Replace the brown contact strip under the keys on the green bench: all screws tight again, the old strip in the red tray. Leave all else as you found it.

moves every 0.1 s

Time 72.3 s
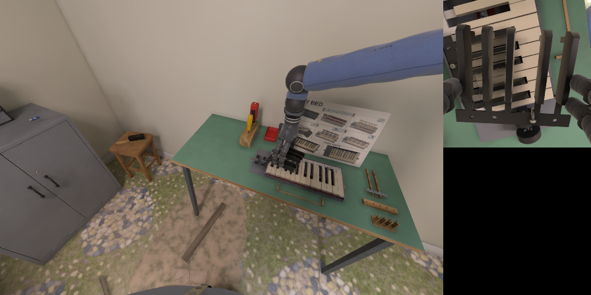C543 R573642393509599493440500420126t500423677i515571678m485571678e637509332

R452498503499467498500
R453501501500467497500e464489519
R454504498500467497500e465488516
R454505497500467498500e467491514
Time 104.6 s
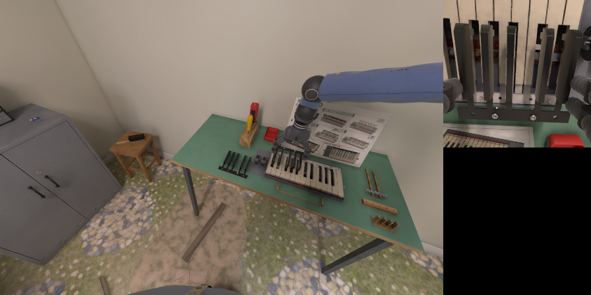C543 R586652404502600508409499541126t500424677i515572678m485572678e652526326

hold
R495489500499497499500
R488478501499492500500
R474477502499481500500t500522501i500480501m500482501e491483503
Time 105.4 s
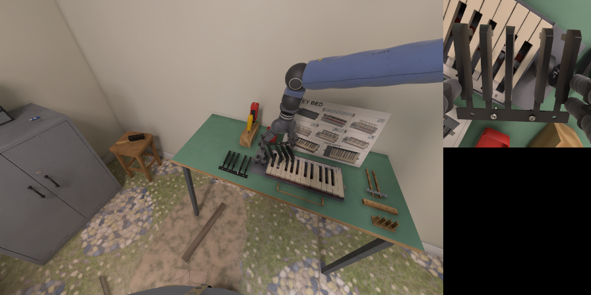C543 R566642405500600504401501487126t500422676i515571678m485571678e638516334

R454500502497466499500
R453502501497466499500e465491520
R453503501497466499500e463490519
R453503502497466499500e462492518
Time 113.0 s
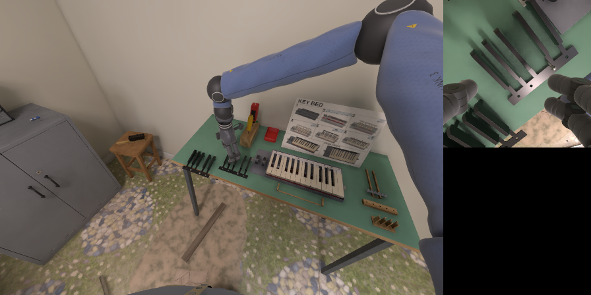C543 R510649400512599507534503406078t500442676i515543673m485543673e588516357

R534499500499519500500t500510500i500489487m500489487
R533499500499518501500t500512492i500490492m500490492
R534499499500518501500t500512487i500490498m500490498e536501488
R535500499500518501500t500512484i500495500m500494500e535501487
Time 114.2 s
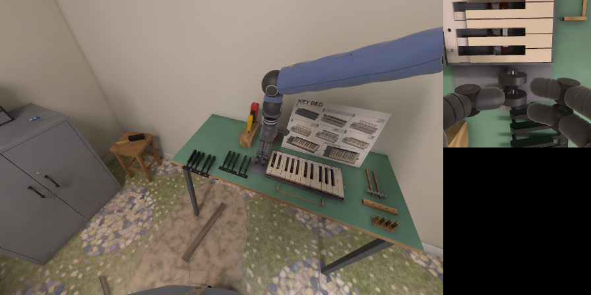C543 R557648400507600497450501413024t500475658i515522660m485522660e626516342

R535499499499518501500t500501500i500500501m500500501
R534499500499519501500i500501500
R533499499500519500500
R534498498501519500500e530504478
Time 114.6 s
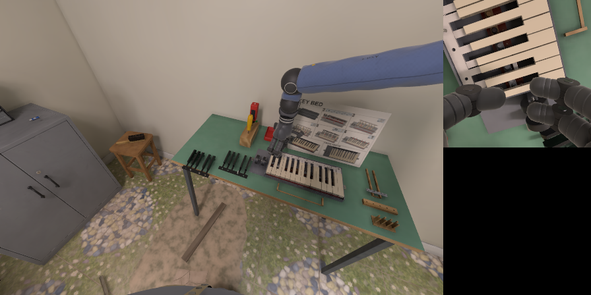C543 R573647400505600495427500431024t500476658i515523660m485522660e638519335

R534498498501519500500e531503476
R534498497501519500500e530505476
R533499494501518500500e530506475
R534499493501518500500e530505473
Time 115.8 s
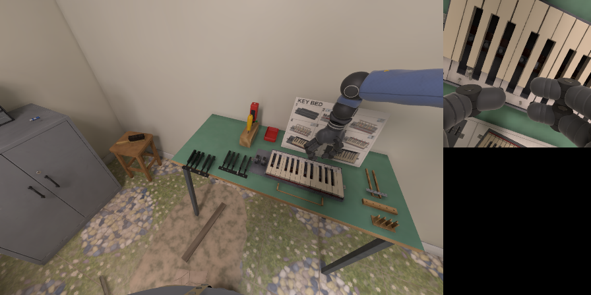C543 R618647390500600498401500511024t500476658i515523660m485522660e669526305

R532505489501519500500
R529508489501517500500
R523513492501513499500
R516515495501509499500
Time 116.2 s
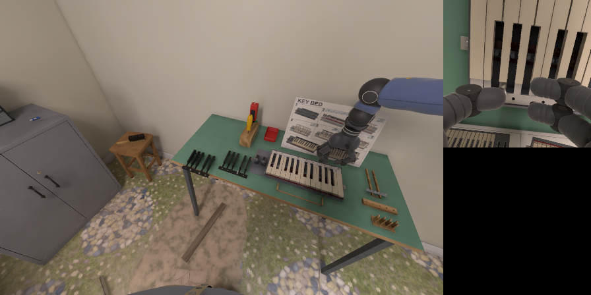C543 R632652386500600500407500536024t500476658i515523660m485522660e676531296

R508509497500505500500
R501503499500502500500
hold
hold
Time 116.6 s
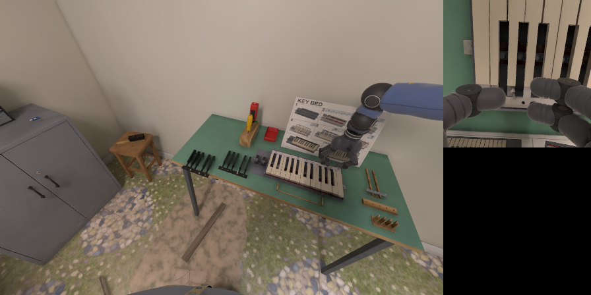C543 R634654385500600500409500540024t500476658i515523660m485522660e677532294

Rt500504500i500496500m500495499
Rt500505500i500495500
Rm500495500
Rt500503500i500495500m500495500
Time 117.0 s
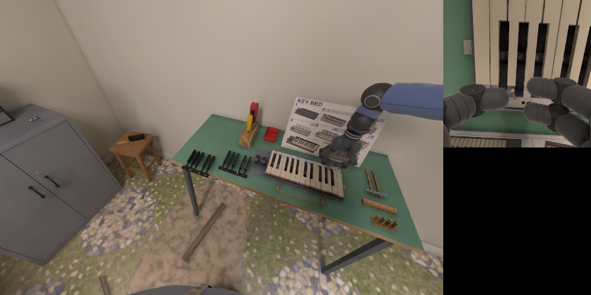C543 R634654385500600500408500540015t500481658i515519660m485518660e677532294

Rt500503500i500495500m500495500
Rt500503500i500495500m500495500
Rt500503500i500495500m500495500
Rt500504500i500495500m500495500
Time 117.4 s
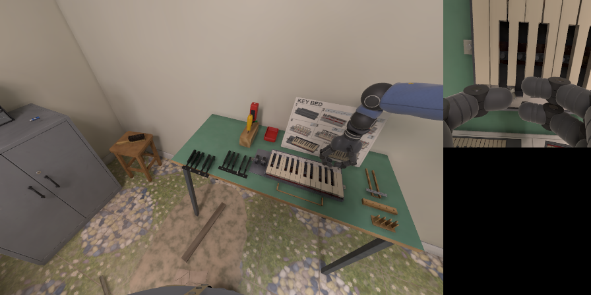C543 R634654385500600500408500540006t500484659i515513660m485512660e677532295

Rt500504500i500495500m500495500
Rt500504500i500495500
Rt500504500
Rt500504500m500499500
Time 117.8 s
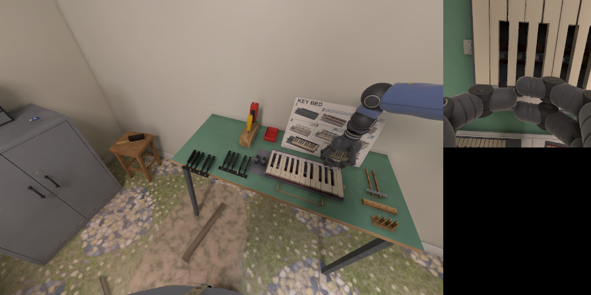C543 R634654385500600500408500540000t500489659i515507660m485507660e677532295

Rt500501499m500498499
Rt500502498i500497499m500497499
Rt500503497i500496498m500496498
R500500501501501500500
R503504504503509499500t500501499i500500499m500500499e505503492
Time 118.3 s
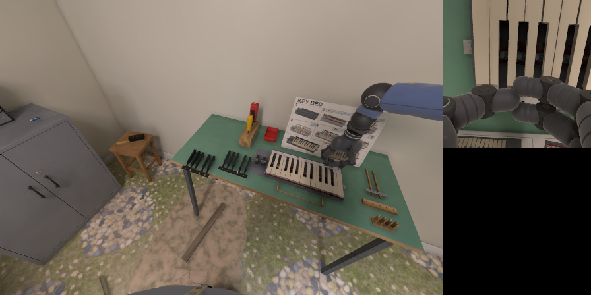C543 R634654386500600501409500541000t500491657i515505659m485505659e678532294

R505508506505518499500t500496501i500506501m500506501
R507510507507523499500t500494501i500509501m500509501
R508512508508524499500t500494501m500508501
R506512507507521499500
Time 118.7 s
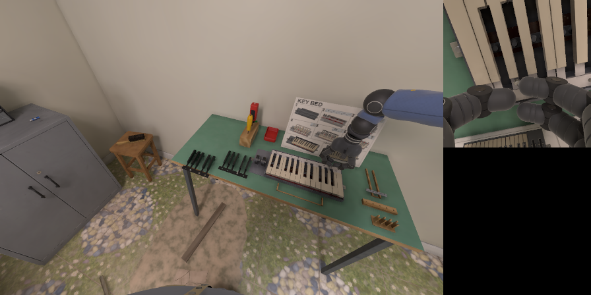C543 R638659389503600509426496567004t500486658i515512660m485512660e680537291

R504513505506517499500
R502512504504510500500e505508492
R501511501502504500500
R500506501
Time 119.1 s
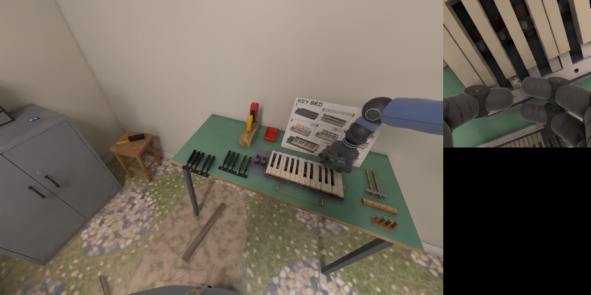C543 R639664391506599514439492579007t500485658i515514660m485514660e681540291

hold
hold
hold
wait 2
R499502500
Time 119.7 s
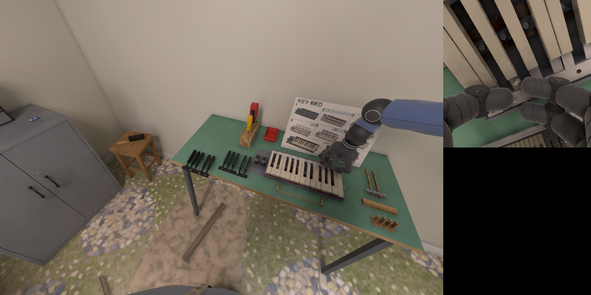C543 R639665391506599515439492579007t500485658i515514660m485514660e681540291

R498504500
R498505500
R499505500
R499505500
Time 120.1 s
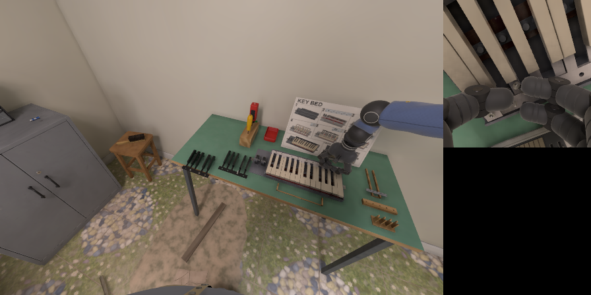C543 R639667391506599514439492579007t500485658i515514660m485514660e681541291

R499505500
hold
Rt500499501
Rt500499502
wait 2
R498498500t500498502
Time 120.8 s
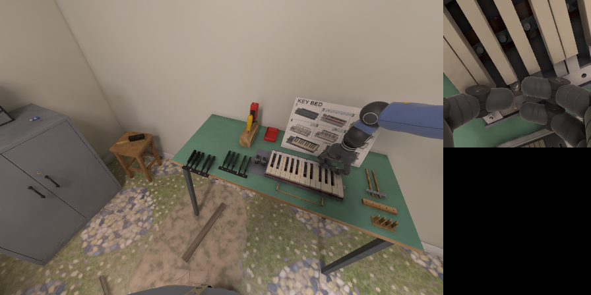C543 R639668391506599514439492579006t500485658i515514660m485514660e681542291

R498495500500499500500
R499494503496492500500t500499501
R499496506492485501500t500500499
R498499507492484501500e490495517
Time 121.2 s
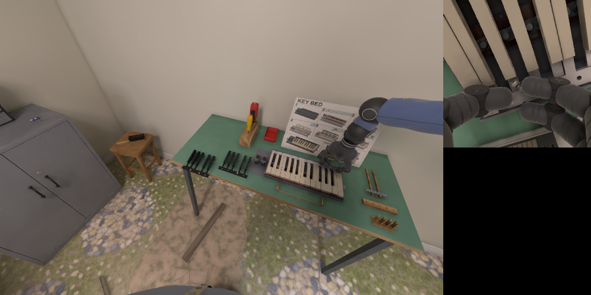C543 R639666392504600509430496571008t500484659i515514660m485514660e679540295

R499502506493486500500e491495515
R499503503496491500500
R499504501
R500504500
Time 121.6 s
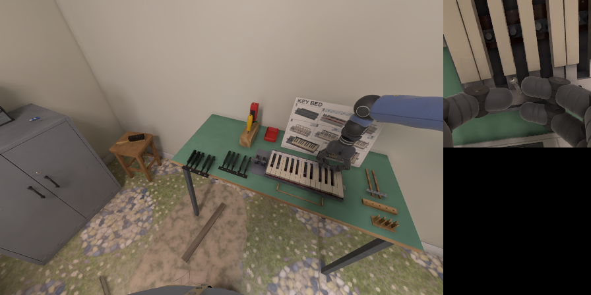C543 R639668393502600503421500561007t500484658i515514660m485514660e675539300

R499503500
R499502500
hold
hold
Rt500505500i500495500m500496501
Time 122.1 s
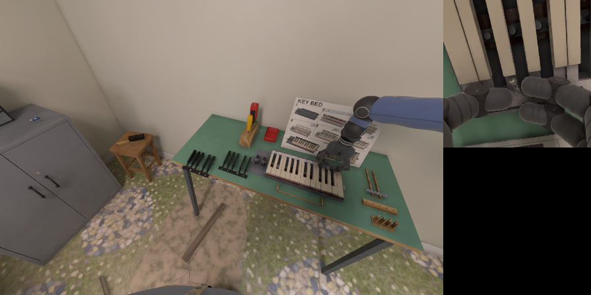C543 R639668393502600503421500561007t500484658i515514660m485513659e675539300

R499501500
Rt500505500i500495500
Rt500504500i500496500m500496501
Rt500500499i500499500m500500501
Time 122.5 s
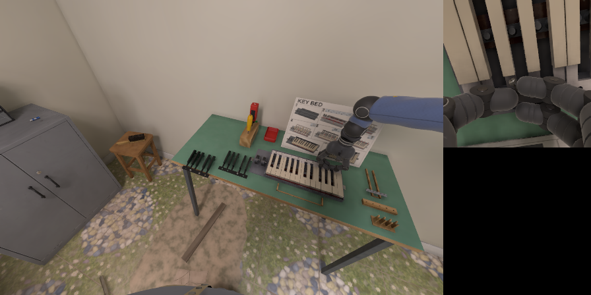C543 R639668393502600504421500561000t500489659i515509660m485509659e675539300

Rt500501499i500498499m500499500
hold
Rt500502499i500497499
hold
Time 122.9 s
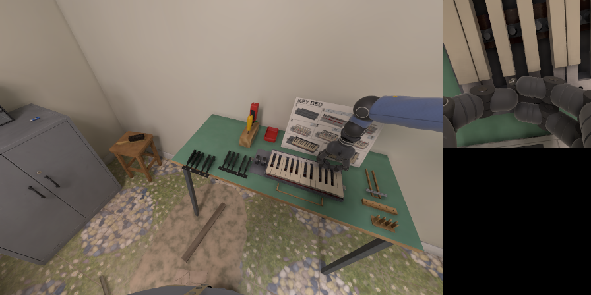C543 R639668393502600503421500561000t500489658i515509660m485508659e675539300

hold
R499499500i500497498
R499498500
R499497500m500499500
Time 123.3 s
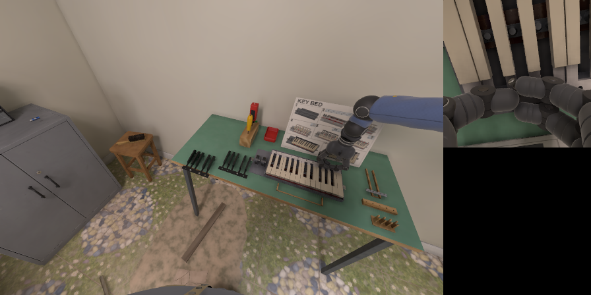C543 R639668393502600503421500561000t500491657i515507659m485508659e675539300

R499497500t500501500i500499500
R499497500
Rt500501500i500499500
R499498500m500499500
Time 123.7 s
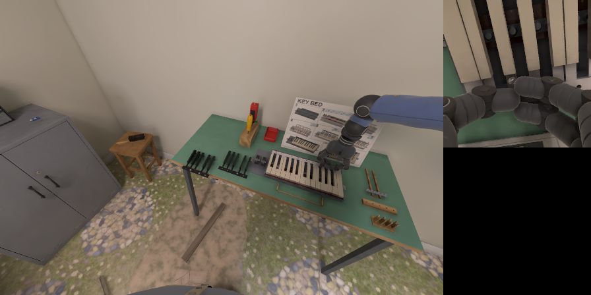C543 R639667393502600503421500561000t500491657i515506659m485507659e675539300

R499499500
Rt500501500
Ri500499500
hold
Rt500501499
R499499499i500498499
hold
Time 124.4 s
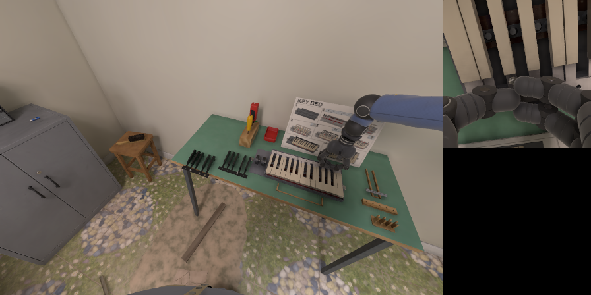C543 R639667393502600503421500561000t500492657i515506659m485507659e675539299

Rt500500501i500499500
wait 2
R499498500t500502499
R499497500i500498499m500498499
R499496500
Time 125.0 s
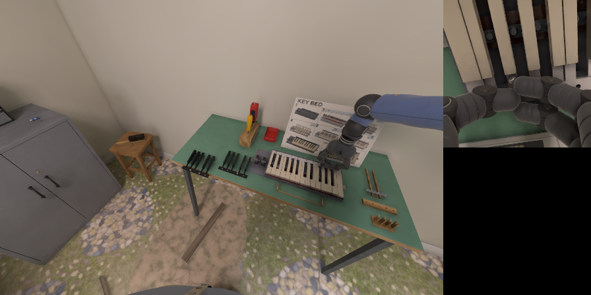C543 R639666393502600503421500561000t500492658i515506660m485507659e676539299

R499496500t500501500i500499500m500499500
hold
hold
hold
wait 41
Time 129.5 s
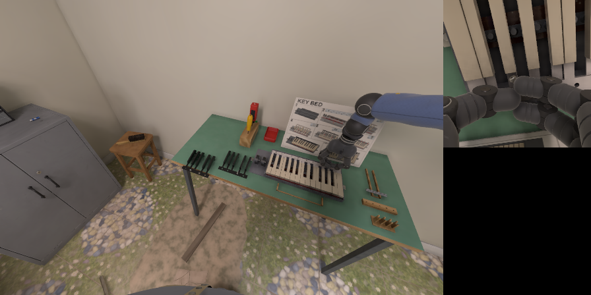C543 R639665393502600503421500561000t500492658i515506660m485506660e676538299

R499499499500502500500
R499499498500504500500t500499500i500501500m500501500
R499500497501505501500t500497500i500504500m500504500
R499500497501505501500t500494500i500507500m500506500
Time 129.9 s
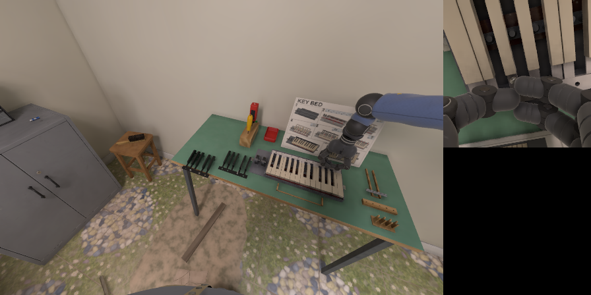C543 R639665392502600504424499565000t500491658i515507660m485508660e677539298

R500500497501504501500t500494500m500506500
R499500498501504500500
hold
hold
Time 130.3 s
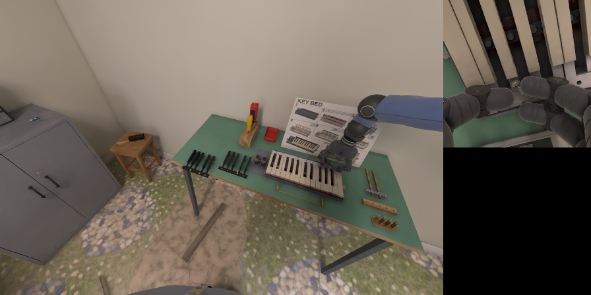C543 R639666391502600505428498569006t500485658i515513660m485513660e678540296

hold
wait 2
R500501500
R500504500
R499505499
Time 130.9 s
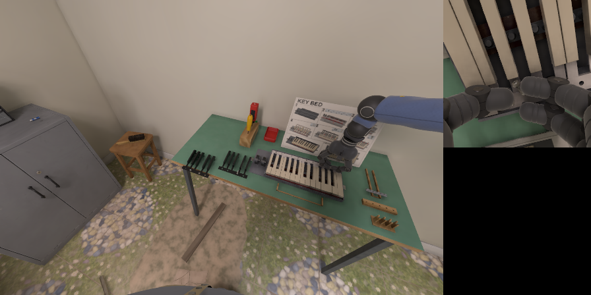C543 R639667391502600505428498569006t500485658i515513660m485513660e678540296

R499504499
R499504500
R499504500
hold
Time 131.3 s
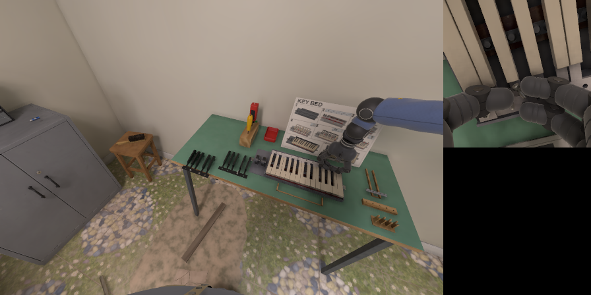C543 R639669391502600505428498569006t500485658i515513660m485513660e677541296

hold
R499501499i500501500
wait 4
Rt500500501
Rt500505501i500496501m500496501
Rt500505500
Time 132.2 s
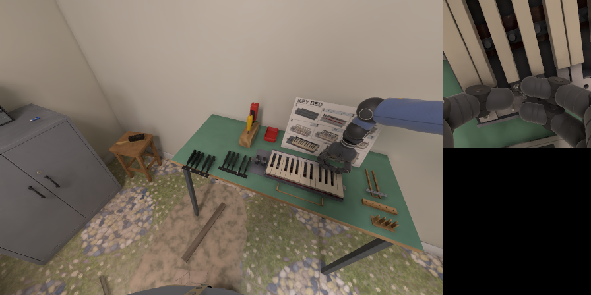C543 R639669391502600505428498569004t500486659i515513660m485513660e678541296

Rt500505500i500495500m500495500
Rt500500499i500499499m500499499
Rt500502498i500498499m500499499
hold
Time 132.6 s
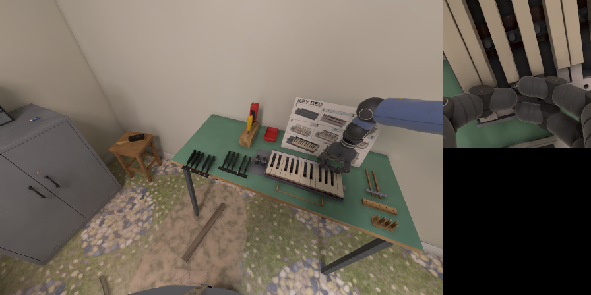C543 R639669391502600505428498569000t500488659i515510660m485509660e677541296

Rt500503498i500497499m500499499
hold
hold
hold
R499499500
